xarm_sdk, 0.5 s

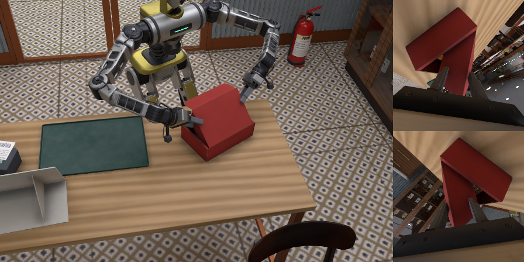R 523 -204 146, 15 82 -56, -66 -34 -67, 48. L 512 47 146, 22 -80 -56, 68 -28 67, 47. Base. Camera 1503 -979 1377, -55 44 -71, 58 81 5
right.set_servo_cartesian([523.2, -204.0, 146.1, -129.6, 29.0, -32.1])
right.set_gripper_position(368)
left.set_servo_cartesian([511.8, 47.4, 146.2, 129.6, 29.2, 37.0])
left.set_gripper_position(367)
base.move(0.0, 0.0, 0.0)

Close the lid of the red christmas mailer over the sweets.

right.set_servo_cartesian([521.1, -209.1, 139.5, -130.0, 29.1, -29.0])
right.set_gripper_position(365)
left.set_servo_cartesian([508.7, 52.4, 139.2, 129.6, 29.2, 33.5])
left.set_gripper_position(364)
base.move(-0.1, 0.0, 0.0)
